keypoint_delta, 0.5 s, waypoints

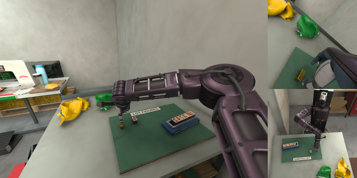R -62 325 405, 1 100 -1, -12 1 99, 27, tips 13 12 104, 13 67 105, 5 37 62, -8 34 55, -18 33 50. Base. Camera 405, 0 40 91, 100 0 0

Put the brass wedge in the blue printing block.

R501541499499500498498499507t500499500i500501500m500500500r500500499l500500500 B500500500
